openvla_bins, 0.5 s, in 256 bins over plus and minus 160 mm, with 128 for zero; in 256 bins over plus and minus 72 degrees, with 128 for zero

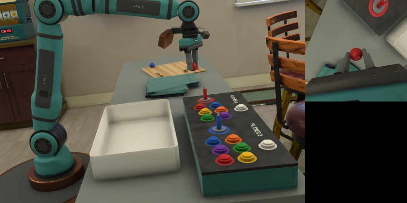R 167 -149 1379, 12 94 32, -60 33 -73, 34. Base. Camera 1238, -12 -94 -32

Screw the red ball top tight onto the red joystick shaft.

143 161 49 128 128 128 66 128 128 128
